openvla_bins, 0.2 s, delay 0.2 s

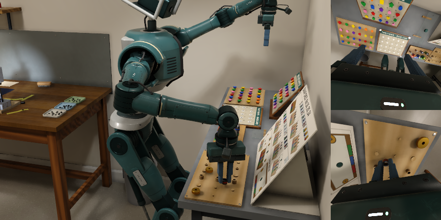R 188 217 1181, 2 93 36, -100 5 -8, 16. L 458 -314 1692, 1 93 36, -26 35 -90, 110. Base. Camera 655, -1 -93 -36

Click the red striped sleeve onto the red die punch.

136 101 151 128 127 128 21 128 128 128 128 128 128 255 128 128 128
